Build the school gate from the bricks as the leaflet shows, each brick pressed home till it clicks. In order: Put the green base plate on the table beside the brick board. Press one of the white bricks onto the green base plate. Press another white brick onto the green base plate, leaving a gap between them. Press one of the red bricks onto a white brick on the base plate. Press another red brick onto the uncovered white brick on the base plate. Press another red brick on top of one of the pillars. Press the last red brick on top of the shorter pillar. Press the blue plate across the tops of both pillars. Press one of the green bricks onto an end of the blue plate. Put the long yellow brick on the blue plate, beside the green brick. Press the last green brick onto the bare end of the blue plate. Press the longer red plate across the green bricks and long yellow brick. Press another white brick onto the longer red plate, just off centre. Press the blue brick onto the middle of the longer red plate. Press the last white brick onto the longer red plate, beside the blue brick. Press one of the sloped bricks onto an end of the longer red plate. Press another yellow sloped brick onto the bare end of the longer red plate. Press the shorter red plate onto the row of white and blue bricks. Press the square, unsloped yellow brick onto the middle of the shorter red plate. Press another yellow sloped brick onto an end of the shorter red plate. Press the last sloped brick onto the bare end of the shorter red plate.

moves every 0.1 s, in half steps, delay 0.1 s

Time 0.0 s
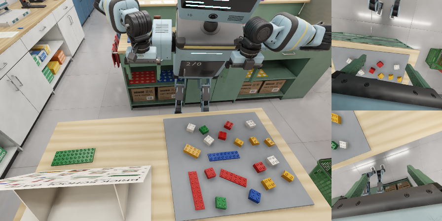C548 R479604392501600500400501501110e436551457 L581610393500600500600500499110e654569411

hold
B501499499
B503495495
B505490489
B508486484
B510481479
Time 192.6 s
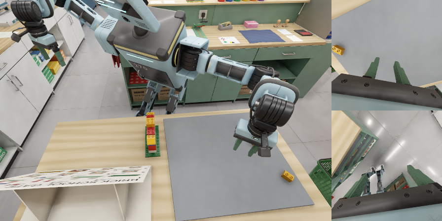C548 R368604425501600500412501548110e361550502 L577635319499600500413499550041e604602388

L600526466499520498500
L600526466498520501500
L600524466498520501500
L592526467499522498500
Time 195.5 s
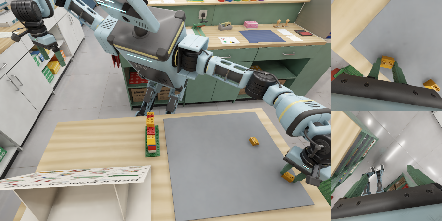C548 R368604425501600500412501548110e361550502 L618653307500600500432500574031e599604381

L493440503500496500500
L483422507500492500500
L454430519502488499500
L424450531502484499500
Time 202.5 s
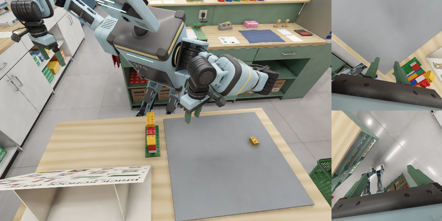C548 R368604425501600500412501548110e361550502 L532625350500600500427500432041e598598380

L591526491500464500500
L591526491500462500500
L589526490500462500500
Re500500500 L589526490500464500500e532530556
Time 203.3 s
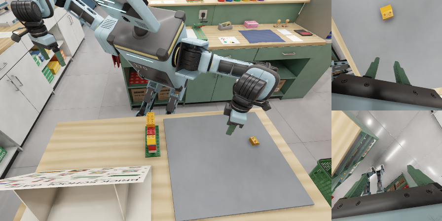C548 R368604425501600500412501548110e361550502 L572637347499600501475500403041e613607407

L589526490499464498500e517482552
L589526490499462498500
L584524490500462500500
L576522491500464500500
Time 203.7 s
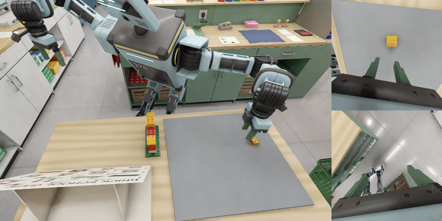C548 R368605425501600500412501548110e361550502 L591643345500600500503500400041e616604416

L555518493500472500500
L533510495500480500500
L515504500499488498500
hold
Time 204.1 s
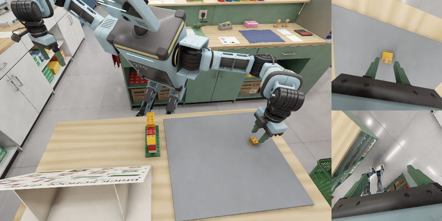C548 R368604425501600500412501548110e361550502 L600645345500600500519500402041e617604418

L500500500
hold
L499502498
L497508497
L495518498500498500500
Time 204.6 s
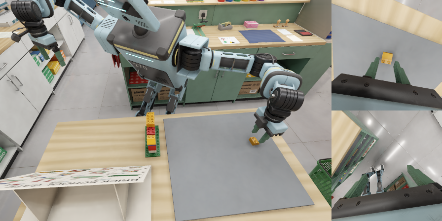C548 R368604425501600500412501548110e361550502 L600646344500600500519500402041e617604418

L495524498
L498528501e500510500
L500526500e500508506
Re500504500 L500522500
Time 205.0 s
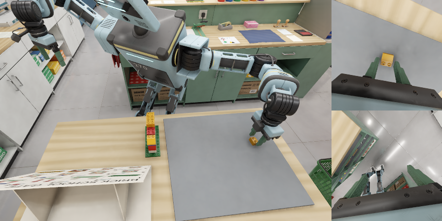C548 R368605424501600500412500548110e361551502 L599652344500600500520500402041e617605418

L500514500e501502502
L499508498
hold
hold
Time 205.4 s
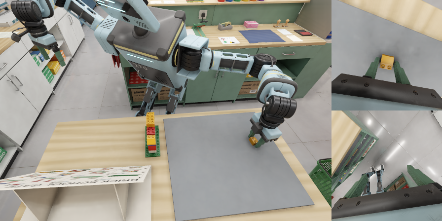C548 R368605424501600500412501548110e361550502 L599654344500600500520500402041e617605418

L500500500500500500460
hold
hold
hold
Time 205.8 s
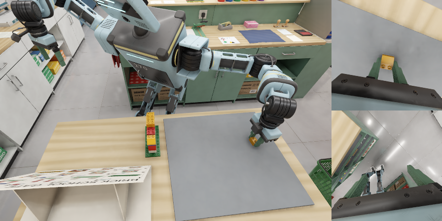C548 R368604425501600500412501548110e361550502 L599654344500600500520500402031e617605418

L500498500
L500486500
L500470500
L496446502500506500500
L490428502500512500500
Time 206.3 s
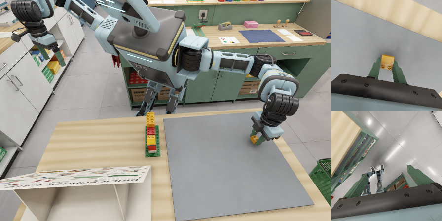C548 R368604425501600500412500548110e361550502 L599647344500600500518500402031e616604418

L463430500500522500500e496472484
L437444500500532500500e492460475
L418462499502538499500e491474467
L410474498501538502500
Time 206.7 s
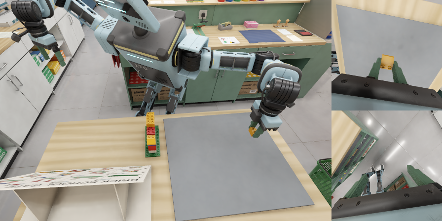C548 R368604425501600500412500548110e361550502 L587635344501600500497500400031e615599412

L408478496501538502500
L409480498500538500500
L408478496500538500500
L409478498500536500500
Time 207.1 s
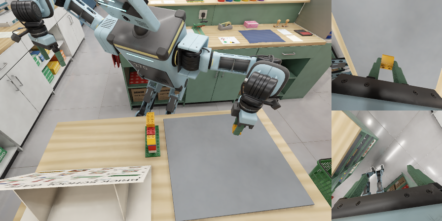C548 R368605425501600500412500548110e361550502 L567630343500600500468500405031e611599400

L408480496500536500500
L410480496500538500500
L410478498500538500500
L409478498500538500500
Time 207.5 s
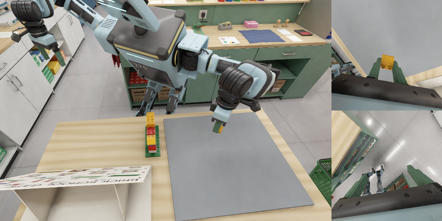C548 R368604425501600500412500548110e361550502 L547625342500600500443500418031e602601385

Re502500499 L408478496500538500500e439500430
Re504500498 L408478496500536500500e438488437
L409476498500536500500e435482440
Re502498499 L409478498500538500500e433476447
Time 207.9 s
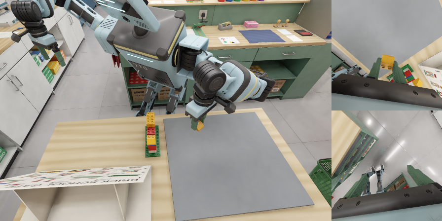C548 R368604425501600500412500548110e362550502 L526620341501600500422501437031e588599370

L408480496501538502500e433466456
L408480496501536502500e434454464
L406484497498536501500e434448471
L407490499498538501500e434452475
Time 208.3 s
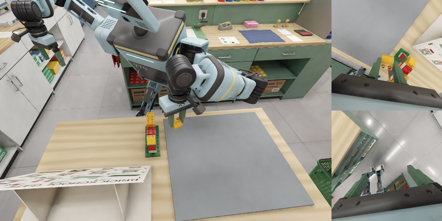C548 R368605425501600500412500548110e362550502 L506616340501600500408501461031e573590361

L410500498500538500500e435462479
L423510497500536500500e442468485
L443510497500530500500e457480489
L465506499499520503500
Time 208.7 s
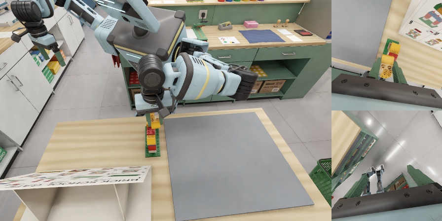C548 R368604424501600500412500548110e362549502 L489617339501600500401501487031e560583358

L485504500499510503500
hold
hold
hold
L500512500
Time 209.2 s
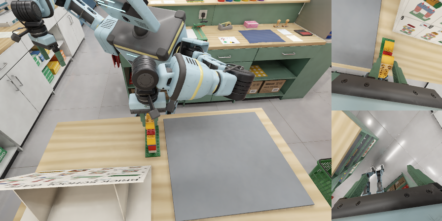C548 R368604425501600500412500548110e362550502 L487618339500600500400500491031e559583357

L501524502
L501528502
L500522500
L499514503
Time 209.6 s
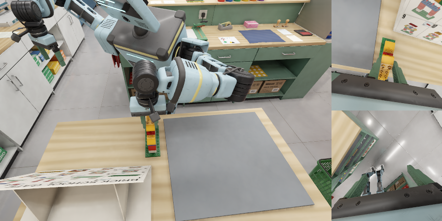C548 R368604425501600500412501548110e362550502 L487622339500600500400500491031e560585357

L499510503
hold
L500504500
L500504500
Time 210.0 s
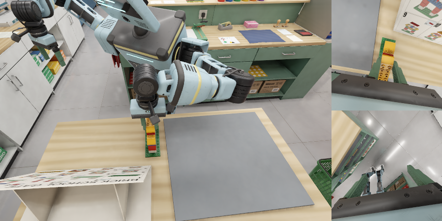C548 R368604425501600500412501548110e362550502 L487624339500600500400500491031e560586357

L500506500
L500510500
L500514500
L500518500
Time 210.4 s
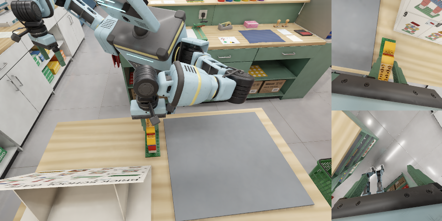C548 R368604425501600500412501548110e362550502 L487625339500600499400500491031e560587357

L500522500
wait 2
L500520500502500499500
hold
L500518500
L500510500
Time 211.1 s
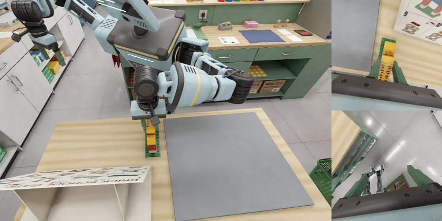C548 R368604425501600500412501548110e362550502 L487626339500600499400500491031e560587357

L500502500502500499519
hold
L500500500
hold
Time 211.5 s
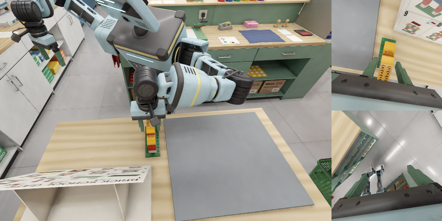C548 R368604425501600500412501548110e362550502 L487626339500600500400500491050e560587356

L500496500
L500486500
L501470502
L500442506
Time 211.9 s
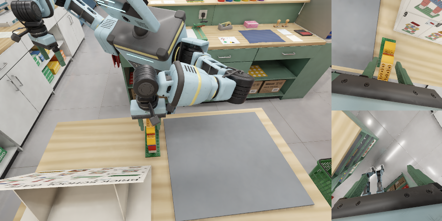C548 R368604424501600500412500548110e362550502 L487623340500600500400500491050e560586357

L500424515
L497438545e493462509
L494466576
L493486595
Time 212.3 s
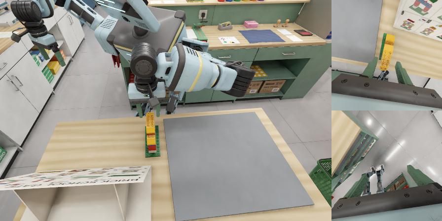C548 R368605425501600500412501548110e362550502 L486610349500600500400500491050e559579358

L492496598
L493502594
L494502587
L494502565
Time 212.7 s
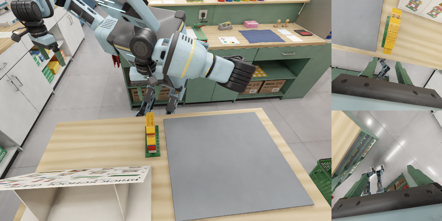C548 R368604425501600500412501548110e362550502 L485610369500600500400500491050e558576359

L497500540500500500500
L499502518
hold
hold
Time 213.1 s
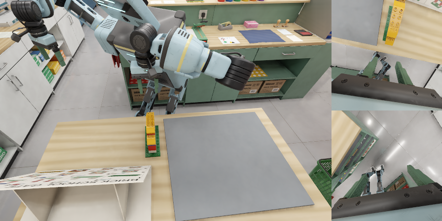C548 R368604425501600500412500548110e362550502 L484610374500600499400500491050e556575359

L500500500
hold
hold
hold
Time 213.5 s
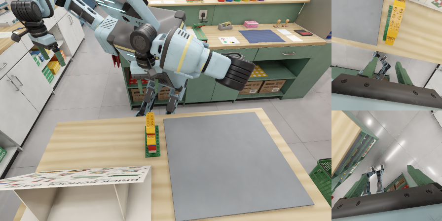C548 R368604425501600500412500548110e362550502 L484610374500600500400500491050e556575359

hold
hold
hold
hold
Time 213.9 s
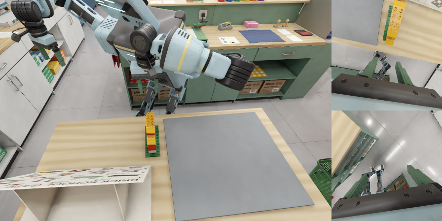C548 R368604425501600500412501548110e362550502 L484610374500600500400500491050e556575359

done
